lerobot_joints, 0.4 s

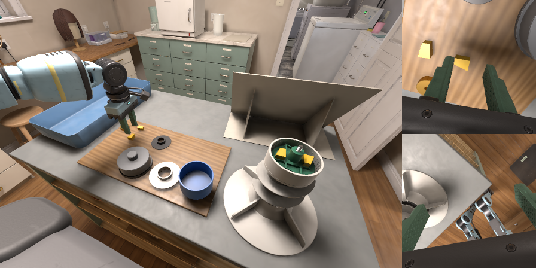R joints 155 61 -94 106 -66 110 -97, 438 -332 308, 0 0 -100, -57 -82 0, 110. L joints 137 62 -115 84 99 -81 -61, 542 461 81, -1 0 -100, -99 -17 1, 38. Torso joints 364. Base. Head 23 42. Camera 206 32 472, 69 28 -67, 38 -92 0
{"right_j1.pos": 154.7, "right_j2.pos": 60.6, "right_j3.pos": -94.4, "right_j4.pos": 105.5, "right_j5.pos": -66.1, "right_j6.pos": 109.8, "right_j7.pos": -96.6, "right_grip.pos": 100, "left_j1.pos": 136.7, "left_j2.pos": 62.1, "left_j3.pos": -115.0, "left_j4.pos": 83.8, "left_j5.pos": 99.1, "left_j6.pos": -81.3, "left_j7.pos": -61.1, "left_grip.pos": 35, "t1.pos": 364.0, "forward.pos": 0.0, "left.pos": 0.0, "turn_left.pos": 0.0, "pan.pos": 22.5, "tilt.pos": 42.0}

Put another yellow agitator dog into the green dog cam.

{"right_j1.pos": 154.7, "right_j2.pos": 60.6, "right_j3.pos": -94.4, "right_j4.pos": 105.5, "right_j5.pos": -66.1, "right_j6.pos": 109.8, "right_j7.pos": -96.6, "right_grip.pos": 100, "left_j1.pos": 133.2, "left_j2.pos": 62.6, "left_j3.pos": -114.8, "left_j4.pos": 80.1, "left_j5.pos": 98.3, "left_j6.pos": -78.5, "left_j7.pos": -64.3, "left_grip.pos": 35, "t1.pos": 364.1, "forward.pos": 0.0, "left.pos": 0.1, "turn_left.pos": 0.0, "pan.pos": 22.5, "tilt.pos": 42.0}
